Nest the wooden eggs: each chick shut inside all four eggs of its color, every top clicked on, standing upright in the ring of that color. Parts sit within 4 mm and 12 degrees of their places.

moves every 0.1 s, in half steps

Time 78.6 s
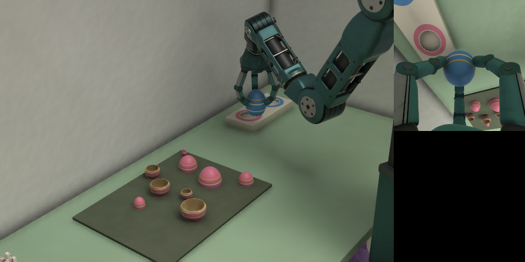C527 R534685662500600499500499400051t500466652i529517652m471517652e567659595

R535498596502502499500i491492497m508491497
R536498596i491492497m508491497
R536498596i491492497m508491497
R534500594i491492497m508491497
R534500594i491492497m508491497
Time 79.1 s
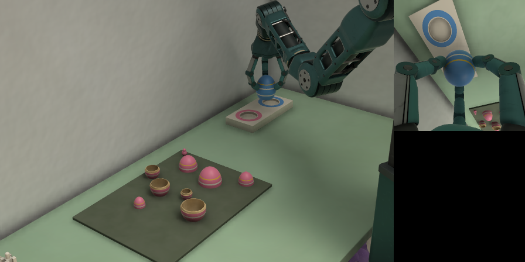C527 R544685688500600499499499400051t500466652i529517652m471517652e568650611

R531502583i491492497m508491497
R524506568502502501500i491492497m508491497
R516508547i491492496m508491497
R510510528i491492496m508491497
R506508513i491492497m508491497
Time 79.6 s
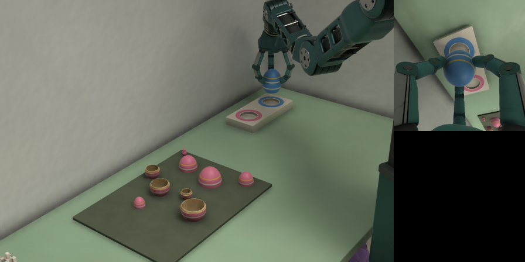C527 R549688702500600500498500400050t500466652i529517652m471517652e570641622

Ri491492497m508491497
Ri491492497m508491497
Ri491492497m508491497
Ri491492497m508491497
R497514497i491492497m508491497
R494532495499500498500i491492497m508491497
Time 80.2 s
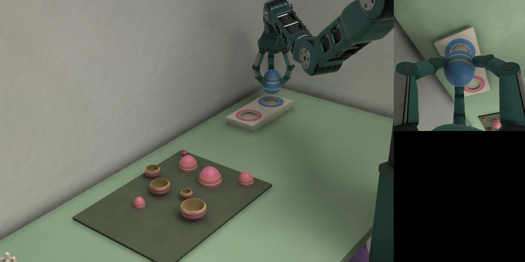C527 R549688702500600500498500400051t500466652i529517652m471517652e570641622

R497544497i491492497m508491497
R499544498i491492497m508491497
R500534500i491492496m508491497
R500518500i491492496m508491497
Ri491492496m508491497
